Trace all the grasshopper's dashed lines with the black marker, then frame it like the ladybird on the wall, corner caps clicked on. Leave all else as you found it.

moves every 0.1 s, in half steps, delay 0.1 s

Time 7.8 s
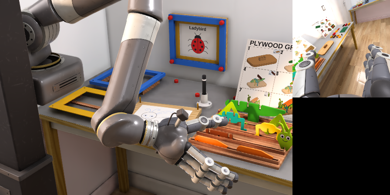C524 R539647486594534507492541409153t500408676i530590678m500590678r470590678e498542532

hold
Ri500503499r500503499
Ri500513494r500513494
Ri500520490r500520490
Ri500528482r500528482
Ri500522485r500522485
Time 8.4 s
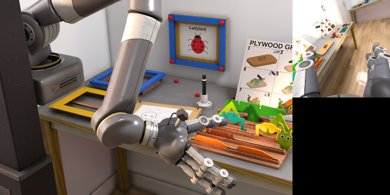C524 R539647486594534507492541409153t500408676i530605671m500590678r470605671e498542532

Ri500515489r500515489
Ri500507494r500507494
hold
Rt500501500i500501499m500499500r500501499
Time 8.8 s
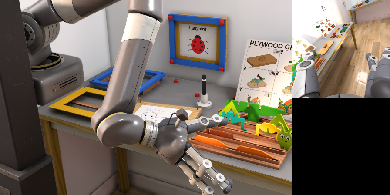C524 R538647486594534507492541409153t500407676i530623659m500590678r470623659e498542532

Rt500509500m500491500
R500498500t500512500m500488500
Rt500511500m500489500
R500498500t500509499m500490499
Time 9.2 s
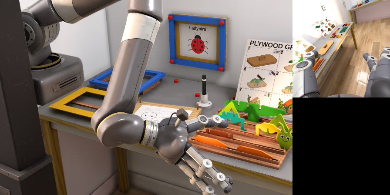C524 R539647486594534507492541409140t500417677i530622659m500580679r470622659e498542532

Rt500508499m500489499
Rt500507500m500489500
Rt500507500m500488500
Rt500507500m500488500
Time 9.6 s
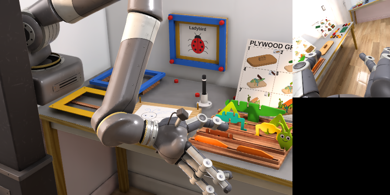C524 R539646486594534507492541409119t500426676i530623659m500567678r470623659e498541532

Rt500508500m500488500 B491500500
Rt500508500m500488500 B476500499
Rt500508500m500488500 B463500499
Rt500509500m500488500 B457500499
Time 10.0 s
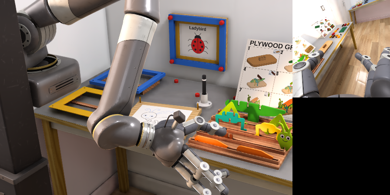C524 R535647481594534507492541409096t500434676i530623659m500553678r470623659e495541528

Rt500509500m500488500 B461500499
Rt500510500m500488500 B474500499
Rt500510500m500488500 B490500500
Rt500510500m500488500
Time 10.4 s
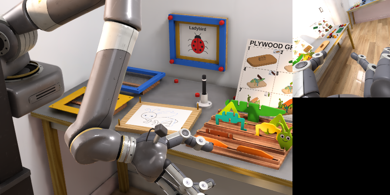C524 R526646468594534507492541409069t500445676i530623659m500537678r470623659e485541514

Rt500511500m500488500
Rt500511500m500495500
Rt500512500m500495500
Rt500512500
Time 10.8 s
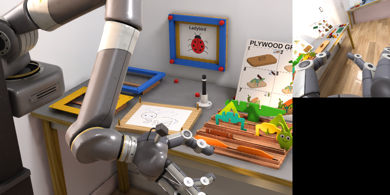C524 R526646469594534507492541409049t500455676i530623659m500528678r470623659e486541515

Rt500513499
Rt500513499
Rt500505499i500501499m500492498r500501499
Rt500501500i500502498m500499500r500502498
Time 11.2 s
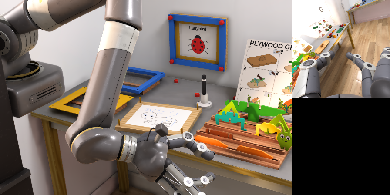C524 R526646469594534507492541409031t500470676i530623659m500524678r470623659e486541515

R500500506t500502499m500497499
R502502526496496502500t500510497i500499500m500489496r500499500
R504506550494490502500t500504500i500503497m500503500r500503497
R508508576492484505500t500501501i500505496r500505496
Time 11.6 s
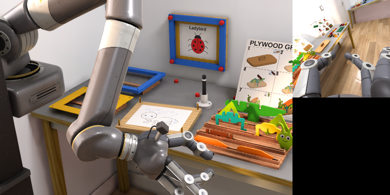C524 R527647473593535508493539408021t500473674i530620661m500517676r470620661e486541516

R510510594488482505500t500498502i500505496r500505496
R513510609487480507500t500499501i500505496r500505496
R512512617487478507500i500501499m500501501r500501499
R512512619487476507500
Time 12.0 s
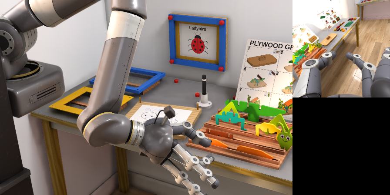C524 R529650498589541519507530405029t500473676i530624657m500525678r470624657e487537532

R512514617487476507500
R514512617487476507500
R512512619487478509500
R512512619487478509500
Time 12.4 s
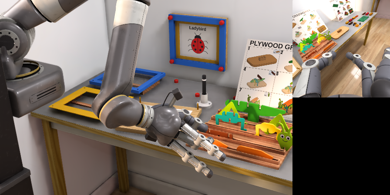C524 R531653524582549529522520405029t500473676i530624657m500525678r470624657e485533551

R512512619487476507500
R514512617487476507500
R514512617487478507500
R512512619487478507500
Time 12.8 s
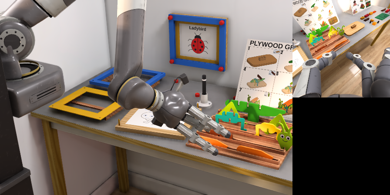C524 R534655547575555537536513408029t500473676i530624657m500525678r470624657e481530565

R512512619485478507500
R514512617485478507500
R514512619487478507500
R512512619487478509500
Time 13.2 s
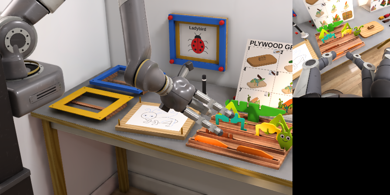C524 R536659574565563542551506414029t500473676i530624657m500525678r470624657e472526582

R512510619487478509500
R514510619485476507500
R514512619485476507500e471498535
R512512619487478507500e478502526
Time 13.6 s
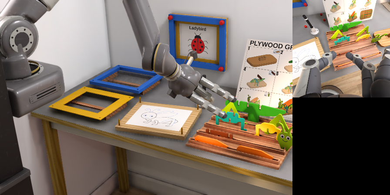C524 R539662604551573546567500426029t500473676i530624657m500525678r470624657e461525595

R512512617487478507500e484506523
R512512619485478507500e490510523
R514510617487478507500
R513510613487478507500
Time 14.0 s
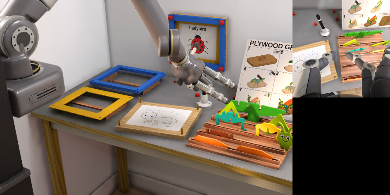C524 R541664627541579545577497436029t500473676i530624657m500525678r470624657e459526598

R513512607487480507500
R513510607488480505500e499540536
R511510603488480505500e486552555
R508510592490484505500
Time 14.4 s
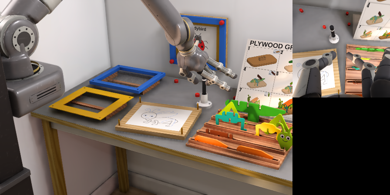C524 R544667651530585543586495450029t500473676i530624657m500525678r470624657e460533603

R506508574492488505500
R506504552494490504500
R505502534496492502500
R501502518498496500500
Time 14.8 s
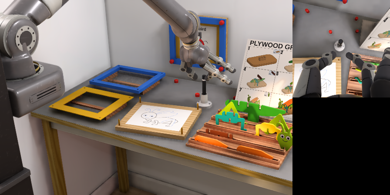C524 R545669666523589540591496459029t500473676i530624657m500525678r470624657e457543613

hold
hold
hold
R502514506
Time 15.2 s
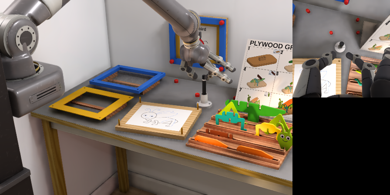C524 R545669667522589540591495460029t500473676i530624657m500525678r470624657e457545614

R505532514
R510548521
R512556525
R512556523
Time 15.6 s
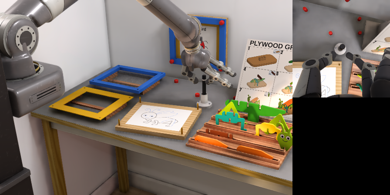C524 R546677671522589540591495460029t500473676i530624657m500525678r470624657e459551616

R512548521
R511538517
R507528513t500504500m500496500
R505514508t500505500m500495500
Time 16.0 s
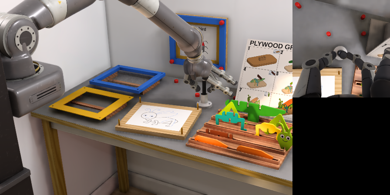C524 R549687675522589540591495460028t500473676i530624657m500524678r470624657e462564618

Rt500505500m500495500
R500500500t500505500m500495500
R500500500t500505500m500495500
Rt500505500m500495500
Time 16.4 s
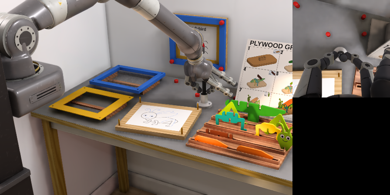C524 R549688676522589540591495460016t500479676i530624657m500518678r470624657e462565618

Rt500505500m500495500
Rt500504498m500493497
Rt500513494i500496503m500479490r500496503
Rt500521489i500493506m500466481r500493506
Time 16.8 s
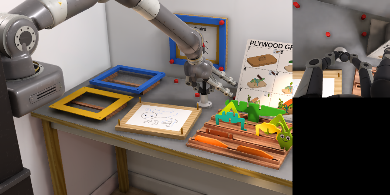C524 R549688676522589540591495460011t500481676i530624658m500515678r470624658e462565618

Rt500524488i500493506m500464480r500493506
Ri500492506r500492506
Ri500492506r500492506
Ri500492506m500464480r500492506
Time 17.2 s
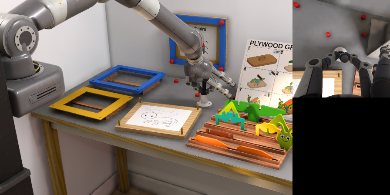C524 R549688676522589540591495460009t500483675i530615665m500515677r470615665e462565618

Ri500492505r500492505
Ri500492505r500492505
R500496500i500493504r500493504
R500480500i500492504r500492504
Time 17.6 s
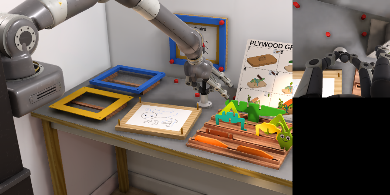C524 R549688676522589540591495460009t500483675i530606671m500515677r470606671e462565618

R500458500
R498430498i500494503r500494503
R491418489500502500500i500494502r500494502e472438500
R469440464500506500500
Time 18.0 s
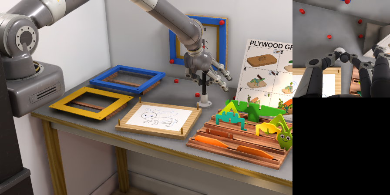C524 R548674675523589540591495459009t500483675i530597675m500515677r470597675e458555618

R445474436500512500500
R431498421500516502500
R429508418498516502500
R429512418498516502500e484440473
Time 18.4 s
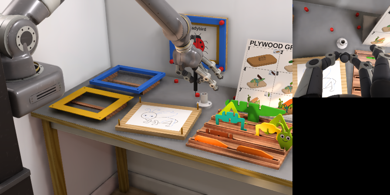C524 R537671661527589538587495451009t500483675i530594676m500515677r470594676e454541614

R427512420498516502500e482448477
R429514422498516500500e475464490
R434520427500514500500e465484511
R451536446500510502500e472512528
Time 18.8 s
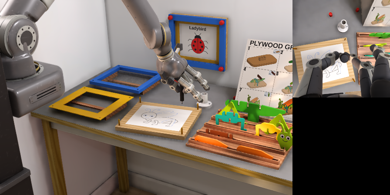C524 R522674644531589534580495441009t500483675i530594676m500515677r470594676e450529609

R473546466498506502500e487532533
R489546483e496536528
R498534494e502530520
R500518500e503516510
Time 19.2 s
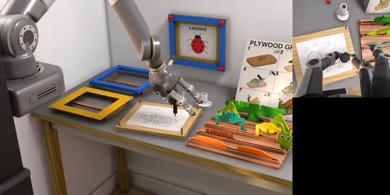C524 R516683637531589533578495438009t500483675i530594676m500515677r470594676e446535616

Re500504502
hold
hold
R500502500
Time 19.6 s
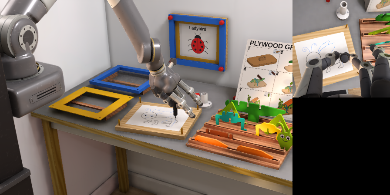C524 R517684637531589533578495438009t500483675i530594676m500515677r470594676e446537617

R500506500
R500508498
R500508498
hold
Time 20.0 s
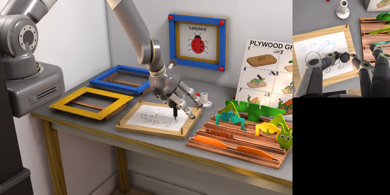C524 R517686637531589533578495438009t500483675i530594676m500515677r470594676e446538617

hold
hold
R498502494
R495502488
